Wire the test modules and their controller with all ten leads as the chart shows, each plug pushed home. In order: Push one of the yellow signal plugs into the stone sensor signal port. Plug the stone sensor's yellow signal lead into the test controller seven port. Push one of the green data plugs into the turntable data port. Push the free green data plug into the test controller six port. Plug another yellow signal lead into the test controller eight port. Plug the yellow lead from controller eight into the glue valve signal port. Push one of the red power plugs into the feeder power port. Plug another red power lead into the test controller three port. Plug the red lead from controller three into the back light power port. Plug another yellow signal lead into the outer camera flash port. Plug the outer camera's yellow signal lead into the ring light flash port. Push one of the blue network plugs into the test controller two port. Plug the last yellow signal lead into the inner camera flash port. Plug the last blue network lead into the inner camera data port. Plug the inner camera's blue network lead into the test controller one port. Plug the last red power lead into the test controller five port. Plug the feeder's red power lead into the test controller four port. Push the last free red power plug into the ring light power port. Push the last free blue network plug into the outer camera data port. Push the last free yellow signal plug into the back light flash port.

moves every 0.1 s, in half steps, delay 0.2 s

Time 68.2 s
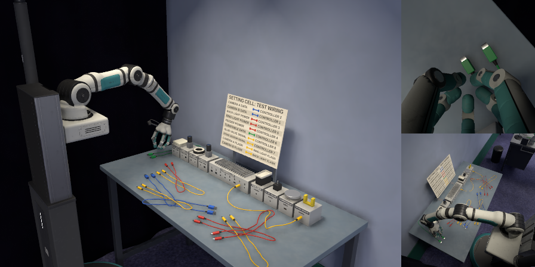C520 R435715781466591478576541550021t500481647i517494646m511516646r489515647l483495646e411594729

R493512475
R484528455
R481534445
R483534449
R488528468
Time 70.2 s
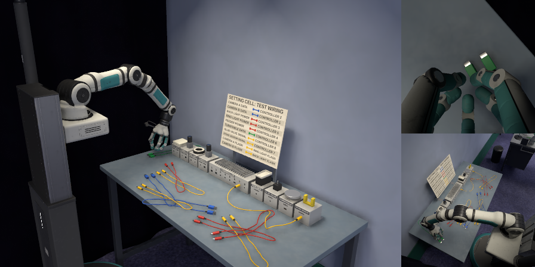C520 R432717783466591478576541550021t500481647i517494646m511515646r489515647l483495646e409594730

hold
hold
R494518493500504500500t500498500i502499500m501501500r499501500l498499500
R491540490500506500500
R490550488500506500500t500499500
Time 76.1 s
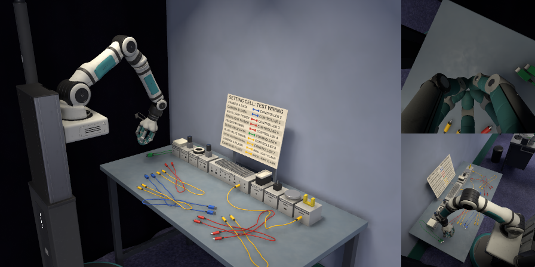C520 R415698754456589494588545515005t500490646i511497646m506509646r493509646l489497646e408556715

R552488403500554508500
R560490409502554508500
R566494413504554507500
R571496418504554505500i497502498
R575496423504552505500
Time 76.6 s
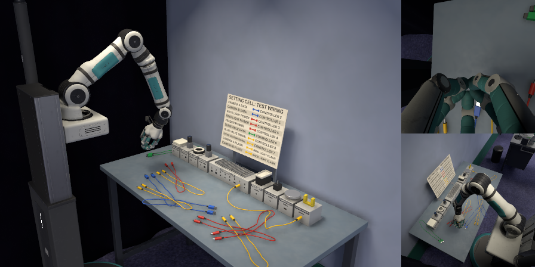C520 R427695729452586520581551472005t500490646i511497646m506509646r493509646l489497646e420548694

R578498426506552505500
R581498430506552505500
R582500434505552503500
R584502437505550503500
R584504439504550501500
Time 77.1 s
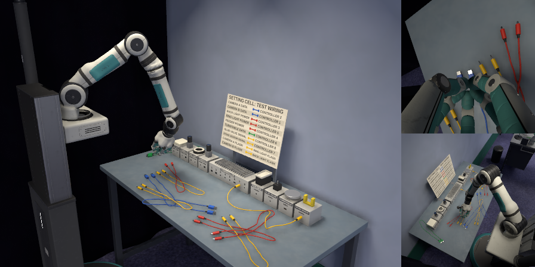C520 R447694709464582545556558440005t500490646i511497646m506509646r493509646l489497646e430549672

R587506443506550500500
R586508445506550500500l503502498
R586510447506550500500i497501498
R587510449506550498500
R590512452508550498500
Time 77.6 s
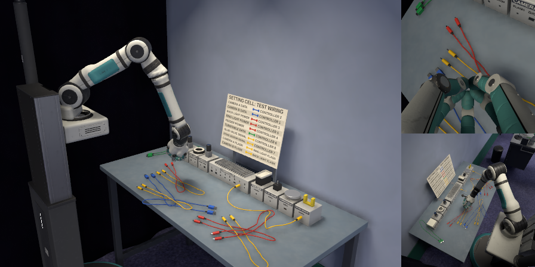C520 R471695694488578561522562425005t500490646i511497646m506509646r493509646l489497646e435555656

R589516455507548496500
R589520457505548496500
R590522460505550496500
R589526463505550494500
R586532468505550494500
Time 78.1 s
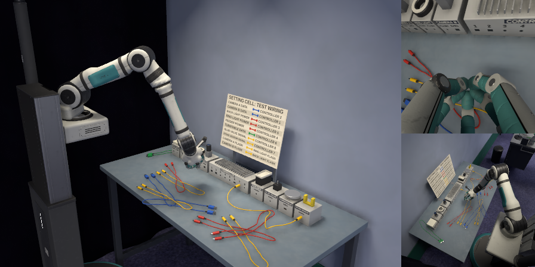C520 R497700681517574565488567427005t500490646i511497646m506509646r493509646l489497646e439563646

R586540472505550494500
R584550479505550494500r503497498
R576562488502550493500
R559564495502542493500
R536554502501530496500
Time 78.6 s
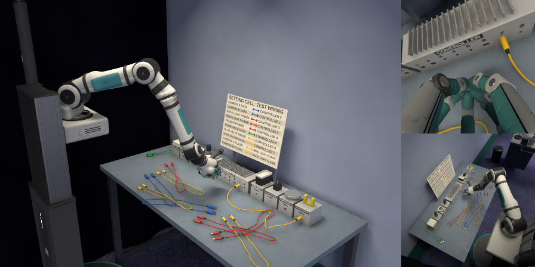C520 R522710672547570554460571442005t500490646i511497646m506509646r493509646l489497646e444576645

R516536506499518496500
R504516505
hold
Rr502497498
R497498503
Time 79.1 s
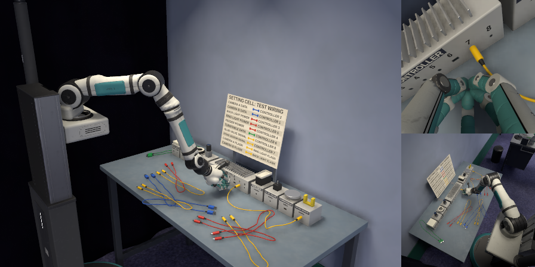C520 R532722671561568541450573454005t500490646i511497646m506509646r493509646l489497646e447589649

hold
hold
R497498503
R495498506
hold
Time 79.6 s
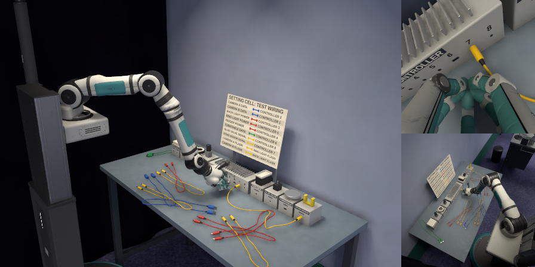C520 R532722671561568541450573454005t500490646i511497646m506509646r493509646l489497646e447589649

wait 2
Rt500501499i498501498m499498498r501499498l501501498
Rt500492501i506498500m504505500r496505500l493498500
Rt500484501i515495501m510513500r491513501l484496501
Rt500482501i517495501m511515501r490514501l483495501
Ri513496501
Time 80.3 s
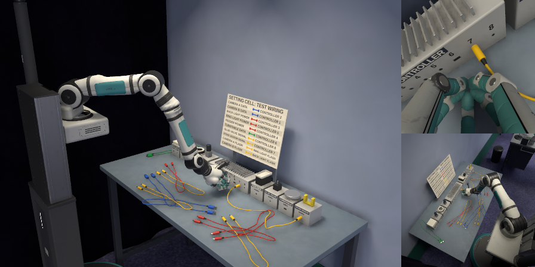C520 R531722672561568541450573454008t500488646i512496646m507510646r492510645l487496646e447589649

hold
Rm502502500l498499500
hold
R495490497
R489476493i499500500l501499500
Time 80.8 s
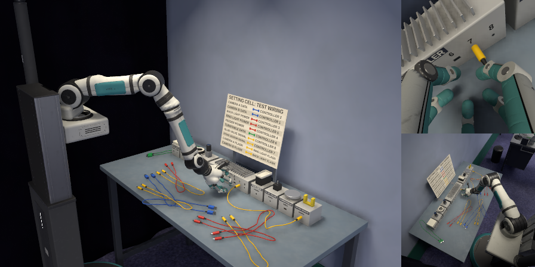C520 R531722672561568541450573454043t500470647i529491647m517524647r482524646l471491647e447589649

R478458484t500504500i496501500m498497500r502498500l503500500
R465446475t500507500i493502500m496494500r504495500l507502500
R462448472t500510500i490503500m494492500r506492500l509503500
R467462474t500505500i494501500m497496500r503496500l505502500
R476478482t500505500i494501500m497496500r503496500l505502500
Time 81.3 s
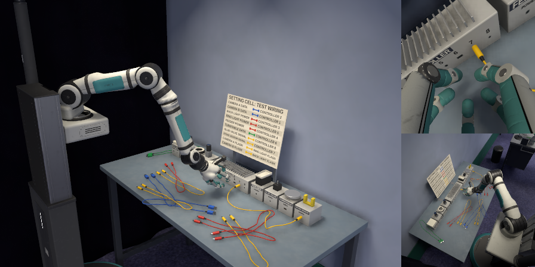C520 R526713668561568541450573454035t500475647i525492647m515521647r484521647l475492647e445580647

Rt500503499i496501498m498497499r502498499l503501499
Rt500506497i492503496m495493496r505494496l508502496
Rt500501500i499501500m499499500r502498500l502501500
Rt500502499i497501499m498498499r502498499l503501499
Rt500504498i494502497m496495497r503495497l506502497
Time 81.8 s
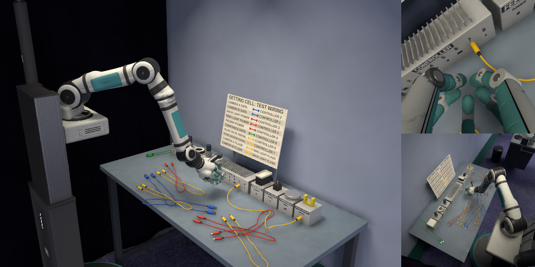C520 R523710665561568541450573454017t500483645i515495645m510513645r490514645l483495645e443574645

Rt500499501i501500501m501501501r499501501l499499501
R498496499t500497502i504499502m502503502l497499502
hold
R498498499i503499501
hold
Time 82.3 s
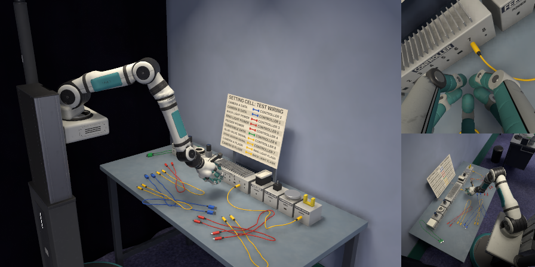C520 R523709664561568541450573454018t500483646i516495646m510514646r490514646l484495646e443574645

hold
R491488505501488502500
R481478512499474502500
R465474529497458503500
R451476552495448506500
R442482570493442506500
